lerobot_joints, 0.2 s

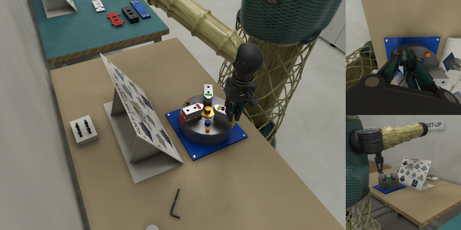R joints 98 20 69 112 90 70 47, 601 83 165, 0 1 -100, 69 -73 -1, 12. Torso joints 806. Base. Camera 1197 246 832, -53 -37 -76, -58 81 1
{"j1.pos": 97.6, "j2.pos": 20.3, "j3.pos": 69.0, "j4.pos": 111.8, "j5.pos": 90.2, "j6.pos": 70.0, "j7.pos": 46.6, "grip.pos": 11, "t1.pos": 806.0, "forward.pos": 0.0, "left.pos": 0.0, "turn_left.pos": 0.0}

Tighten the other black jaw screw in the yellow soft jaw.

{"j1.pos": 97.9, "j2.pos": 20.4, "j3.pos": 68.9, "j4.pos": 112.1, "j5.pos": 89.7, "j6.pos": 70.1, "j7.pos": 51.9, "grip.pos": 0, "t1.pos": 804.4, "forward.pos": 0.0, "left.pos": 0.0, "turn_left.pos": 0.0}
